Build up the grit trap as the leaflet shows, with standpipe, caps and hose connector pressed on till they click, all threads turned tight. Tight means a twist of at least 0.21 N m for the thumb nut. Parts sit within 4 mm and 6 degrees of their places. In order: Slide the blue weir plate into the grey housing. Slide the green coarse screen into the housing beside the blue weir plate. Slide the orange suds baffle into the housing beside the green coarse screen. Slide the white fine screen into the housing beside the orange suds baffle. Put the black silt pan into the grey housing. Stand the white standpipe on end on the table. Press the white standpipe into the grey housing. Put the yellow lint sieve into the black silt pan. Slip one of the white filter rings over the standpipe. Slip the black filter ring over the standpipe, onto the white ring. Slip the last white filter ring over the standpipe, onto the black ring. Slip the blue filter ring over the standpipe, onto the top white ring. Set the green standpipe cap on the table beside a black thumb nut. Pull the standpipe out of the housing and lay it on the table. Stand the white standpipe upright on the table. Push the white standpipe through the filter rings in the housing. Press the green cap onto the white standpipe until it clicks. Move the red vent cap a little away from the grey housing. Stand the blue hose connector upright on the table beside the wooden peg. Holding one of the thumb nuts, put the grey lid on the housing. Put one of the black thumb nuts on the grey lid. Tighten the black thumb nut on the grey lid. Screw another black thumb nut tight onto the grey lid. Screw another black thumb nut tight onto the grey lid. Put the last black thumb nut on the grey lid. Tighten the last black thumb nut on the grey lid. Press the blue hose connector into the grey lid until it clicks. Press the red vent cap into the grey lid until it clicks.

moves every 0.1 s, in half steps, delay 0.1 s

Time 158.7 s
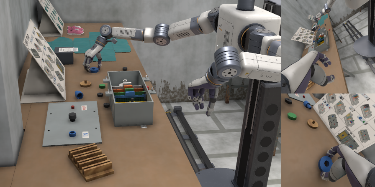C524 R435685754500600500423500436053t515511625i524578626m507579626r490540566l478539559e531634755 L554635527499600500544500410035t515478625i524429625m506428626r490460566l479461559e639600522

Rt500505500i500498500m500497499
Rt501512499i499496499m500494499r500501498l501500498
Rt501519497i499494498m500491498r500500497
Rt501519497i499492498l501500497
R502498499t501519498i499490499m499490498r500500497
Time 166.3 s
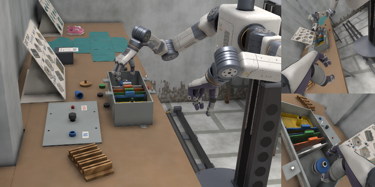C524 R483662669499600501423500437067t515506625i524588626m506588625r490540566l479539559e539652747 L554635527500600500544500410035t515478625i524429625m506428626r490460566l479461559e639600522

R448454544499486498500
R433478557499484498500
R429500564499482498500
R430526563499482498500
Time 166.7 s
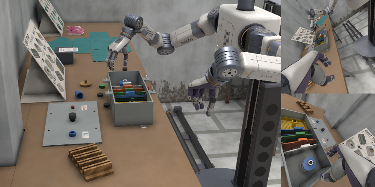C524 R471652679499600501430500429067t515506625i524588626m506588625r490540566l479539559e534644751 L554635527499600500544500410035t515478625i524429625m506428626r490460566l479461559e639600522

R436546558500484500500
R447568546500488500500
R456582538500490500500
R467586529498492501500
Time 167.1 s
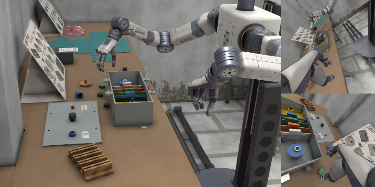C524 R460661689500600500437500422067t515506625i524588626m506588625r490540566l479539559e535644752 L554635527499600500544500410035t515478625i524429625m506428626r490460566l479461559e639600522

R474576522498494501500
R483560514500496500500
R492540507
R498520504
